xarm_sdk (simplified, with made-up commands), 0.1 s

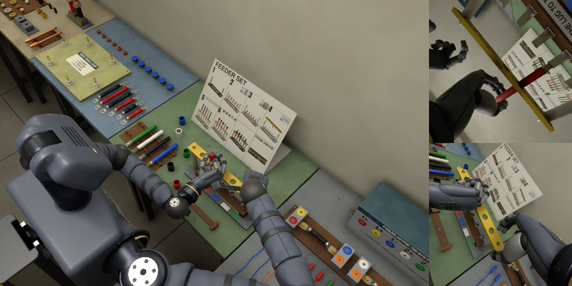R 479 -160 1002, 0 0 -100, 82 57 0, 50, tips 15 14 124, 24 79 125, 7 79 125, -10 40 66, -21 39 59. L 498 25 1001, 71 70 8, -70 71 -2, 16, tips 15 -31 124, 23 -62 125, 7 -62 125, -10 -42 56, -22 -42 51. Base. Camera 11 -491 2027, 42 43 -80, 72 -69 0
right.set_servo_cartesian([479.5, -160.0, 1001.8, -179.8, 0.0, 124.9])
right.set_gripper_position(442)
right.move_thumb(14.9, 14.2, 124.5)
right.move_index(23.8, 79.4, 125.3)
right.move_middle(6.7, 79.0, 125.1)
right.move_ring(-9.6, 40.1, 65.7)
right.move_little(-20.9, 39.3, 59.2)
left.set_servo_cartesian([497.8, 24.7, 1000.8, -16.5, 85.4, 28.1])
left.set_gripper_position(141)
left.move_thumb(15.0, -31.0, 124.0)
left.move_index(23.2, -61.6, 125.4)
left.move_middle(6.7, -62.3, 125.1)
left.move_ring(-10.1, -42.4, 56.0)
left.move_little(-21.8, -41.6, 51.1)
base.move(0.0, 0.0, 0.0)

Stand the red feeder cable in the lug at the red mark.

right.set_gripper_position(441)
right.move_thumb(14.9, 14.4, 124.5)
right.move_index(23.8, 79.8, 125.3)
right.move_middle(6.7, 79.1, 125.1)
right.move_ring(-9.7, 40.3, 65.5)
right.move_little(-21.4, 39.2, 58.6)
left.set_servo_cartesian([497.7, 24.7, 1000.9, -16.4, 85.4, 28.3])
left.set_gripper_position(212)
left.move_thumb(15.0, -26.0, 124.0)
left.move_index(23.2, -66.6, 125.4)
left.move_middle(6.7, -67.3, 125.1)
left.move_ring(-10.2, -42.5, 57.4)
left.move_little(-21.1, -40.8, 51.9)
base.move(0.2, 0.0, 0.0)
